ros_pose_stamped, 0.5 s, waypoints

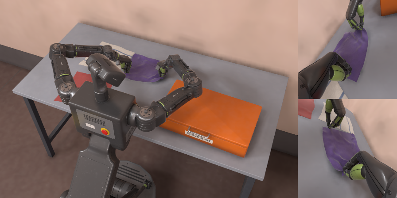R 591 -70 42, -2 1 -100, 57 82 0, 0, tips 14 43 124, 21 49 125, 4 51 125, -13 47 122, -27 48 109. L 540 155 41, -2 -3 -100, -81 58 0, 0, tips 14 -42 124, 22 -52 126, 4 -51 125, -13 -51 122, -28 -54 109. Base. Camera -876 -674 1562, 61 29 -74, 41 -91 -2
right_pose: {position: {x: 0.5910, y: -0.0702, z: 0.0419}, orientation: {x: -0.299, y: -0.954, z: -0.001, w: 0.010}}
right_gripper: {position: 0.0000}
right_thumb: {thumb_x: 0.0139, thumb_y: 0.0430, thumb_z: 0.1240}
right_index: {index_x: 0.0214, index_y: 0.0493, index_z: 0.1253}
right_middle: {middle_x: 0.0042, middle_y: 0.0511, middle_z: 0.1255}
right_ring: {ring_x: -0.0126, ring_y: 0.0471, ring_z: 0.1220}
right_little: {little_x: -0.0272, little_y: 0.0485, little_z: 0.1094}
left_pose: {position: {x: 0.5402, y: 0.1553, z: 0.0409}, orientation: {x: 0.456, y: -0.890, z: 0.010, w: 0.015}}
left_gripper: {position: 0.0000}
left_thumb: {thumb_x: 0.0145, thumb_y: -0.0425, thumb_z: 0.1241}
left_index: {index_x: 0.0219, index_y: -0.0523, index_z: 0.1261}
left_middle: {middle_x: 0.0040, middle_y: -0.0506, middle_z: 0.1250}
left_ring: {ring_x: -0.0127, ring_y: -0.0512, ring_z: 0.1218}
left_little: {little_x: -0.0281, little_y: -0.0537, little_z: 0.1093}
base: {forward: 0.0000, left: 0.0000, turn_left: 0.000}

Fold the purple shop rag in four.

right_pose: {position: {x: 0.5911, y: -0.0701, z: 0.0418}, orientation: {x: -0.299, y: -0.954, z: -0.001, w: 0.010}}
right_thumb: {thumb_x: 0.0170, thumb_y: 0.0603, thumb_z: 0.1169}
right_index: {index_x: 0.0199, index_y: 0.0387, index_z: 0.1208}
right_middle: {middle_x: 0.0046, middle_y: 0.0454, middle_z: 0.1226}
right_little: {little_x: -0.0271, little_y: 0.0484, little_z: 0.1094}
left_pose: {position: {x: 0.5414, y: 0.1540, z: 0.0369}, orientation: {x: 0.439, y: -0.898, z: 0.013, w: 0.015}}
left_gripper: {position: 0.0363}
left_thumb: {thumb_x: 0.0144, thumb_y: -0.0210, thumb_z: 0.1240}
left_index: {index_x: 0.0208, index_y: -0.0720, index_z: 0.1250}
left_middle: {middle_x: 0.0040, middle_y: -0.0718, middle_z: 0.1251}
left_ring: {ring_x: -0.0127, ring_y: -0.0716, ring_z: 0.1220}
left_little: {little_x: -0.0277, little_y: -0.0737, little_z: 0.1089}
base: {forward: -0.0002, left: 0.0000, turn_left: 0.000}
